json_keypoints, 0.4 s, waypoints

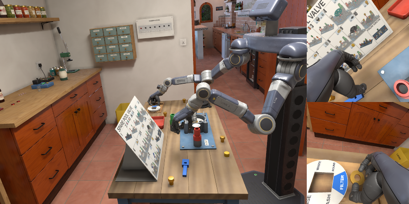R 593 -606 -5, 20 20 -96, 71 -71 0, 19, tips 17 23 107, 17 69 108, 6 45 62, -10 42 56, -22 42 51. L 597 117 125, -5 2 -100, -89 46 5, 38, tips 15 -20 125, 23 -73 126, 7 -73 126, -10 -40 66, -21 -39 59. Base. Camera 923 1073 659, -18 -92 -34, -97 23 -10
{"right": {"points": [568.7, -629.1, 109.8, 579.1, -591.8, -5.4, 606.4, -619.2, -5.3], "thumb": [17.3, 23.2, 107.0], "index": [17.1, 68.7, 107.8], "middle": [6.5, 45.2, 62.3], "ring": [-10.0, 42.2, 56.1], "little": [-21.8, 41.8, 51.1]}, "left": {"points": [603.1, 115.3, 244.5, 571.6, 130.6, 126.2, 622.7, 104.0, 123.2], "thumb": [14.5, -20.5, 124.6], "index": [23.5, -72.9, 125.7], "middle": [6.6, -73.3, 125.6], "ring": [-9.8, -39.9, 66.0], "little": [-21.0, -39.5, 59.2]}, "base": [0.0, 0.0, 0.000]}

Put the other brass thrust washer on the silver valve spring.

{"right": {"points": [568.8, -629.3, 109.3, 584.7, -597.5, -5.9, 601.1, -613.9, -5.9], "thumb": [17.1, 27.2, 105.4], "index": [17.6, 62.3, 105.7], "middle": [6.5, 44.4, 62.8], "ring": [-10.4, 41.7, 56.6], "little": [-21.2, 41.0, 51.8]}, "left": {"points": [690.4, 252.4, 217.1, 660.0, 254.4, 97.5, 718.3, 250.8, 96.8], "thumb": [14.6, -20.5, 124.6], "index": [23.5, -72.8, 125.7], "ring": [-9.9, -39.9, 65.9], "little": [-20.7, -39.5, 59.3]}, "base": [-0.3, -0.1, 0.000]}
